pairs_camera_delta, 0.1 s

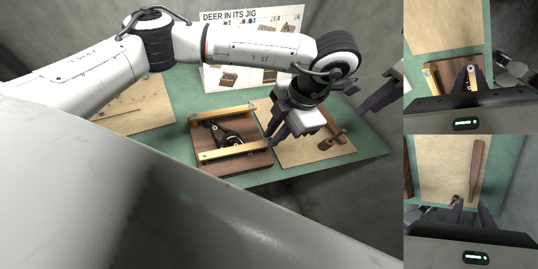R 506 -77 485, 0 52 86, 98 -19 11, 44. L 206 12 475, 0 51 86, 22 84 -50, 23. Base. Head 25 59. Camera 540, 0 -51 -86

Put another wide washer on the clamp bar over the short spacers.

R: position x=+0 y=+0 z=+0 | L: position x=+0 y=+4 z=+6 grip=-23 | base forward=+0 left=+0 turn_left=+0.0
